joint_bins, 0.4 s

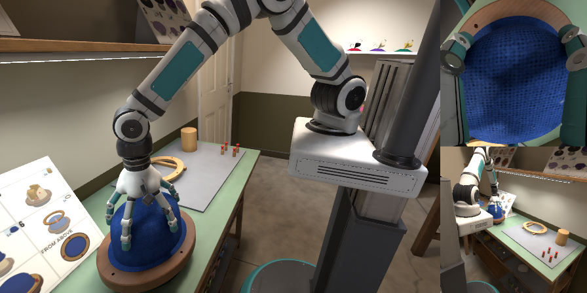R joints -41 42 94 0 43 47, 496 377 949, 0 0 -100, 99 -10 0, 155, tips 0 -89 146, 91 -31 142, 50 67 147, -49 67 148, -92 -31 142. Torso joints 767. Base. Camera 167 740 1349, 30 -86 -40, -94 -34 2

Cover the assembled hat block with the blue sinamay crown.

128 128 128 128 128 128 226 128 129 129 128 128 128 128 128 128 128 128 128 128 128 128 128 128 128 128
